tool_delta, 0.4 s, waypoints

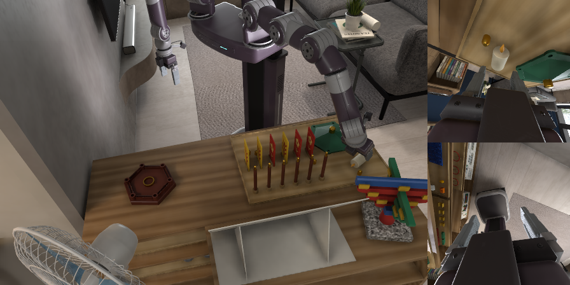R -283 826 1295, -1 100 0, -63 -1 77, 94. L 449 921 839, 39 86 32, -62 -1 78, 56. Base. Camera 996, -7 70 71, 100 10 0

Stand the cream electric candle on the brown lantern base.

R500500500 L527497536501500501500 B500500500
